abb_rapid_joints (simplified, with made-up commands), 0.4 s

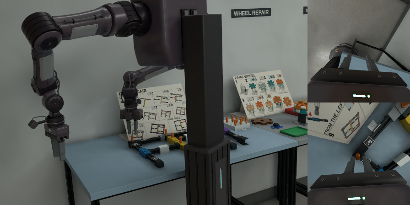R joints 40 31 -72 80 -69 -38 15, 418 -132 82, 0 0 -100, -94 -35 0, 25. L joints 57 85 -99 111 -50 -17 10, 300 396 151, 0 0 -100, 98 -17 0, 44. Torso joints 900. Base. Camera -786 1098 602, 63 -74 -21, -77 -64 -6
T_ROB_R: MoveAbsJ [40.4,31.0,-71.6,80.4,-69.1,-38.1,14.8], v10, fine, tool0;
T_ROB_R: g_MoveTo 24.7;
T_ROB_L: MoveAbsJ [56.9,84.8,-99.1,110.9,-50.3,-16.6,10.4], v10, fine, tool0;
T_ROB_L: g_MoveTo 44.4;
Set_torso [900.2];
Set_base [0.0,0.0,0.0];

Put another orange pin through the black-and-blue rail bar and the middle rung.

T_ROB_R: MoveAbsJ [36.9,45.1,-69.2,93.1,-69.0,-35.4,13.9], v300, fine, tool0;
T_ROB_L: MoveAbsJ [56.9,84.8,-99.1,110.9,-50.3,-16.7,10.4], v10, fine, tool0;
